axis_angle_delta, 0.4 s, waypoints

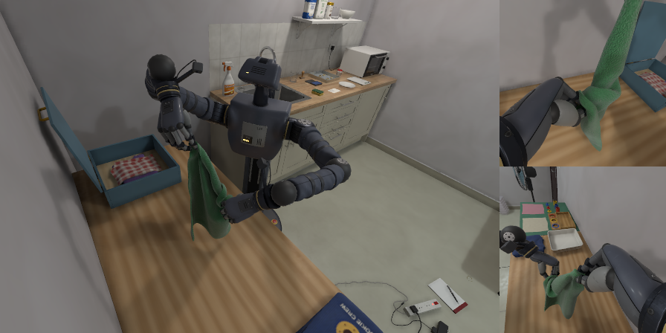R 601 -70 1307, -11 41 -91, 97 26 0, 0, tips 14 43 124, 22 52 126, 3 50 125, -13 47 121, -27 49 110. L 598 37 1092, -44 -50 -75, -74 67 0, 0, tips 16 -44 123, 22 -53 127, 3 -45 125, -13 -47 122, -28 -49 109. Base. Camera 1109 212 1690, -77 -17 -62, -28 96 9

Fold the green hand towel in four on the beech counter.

right position: 0.0 0.0 0.0; gripper: 0.0; thumb: 0.7 4.2 -2.6; index: -0.4 -2.7 -1.4; middle: 0.2 -1.1 -0.7; ring: 0.0 0.1 0.0; little: 0.0 0.1 0.0
left position: 0.0 0.0 0.0; thumb: 0.6 -3.9 -2.5; index: -0.4 3.0 -1.5; middle: 0.2 1.0 -0.8; ring: 0.0 0.0 0.0; little: 0.0 0.0 0.0
base: 0.0 0.0 0.0
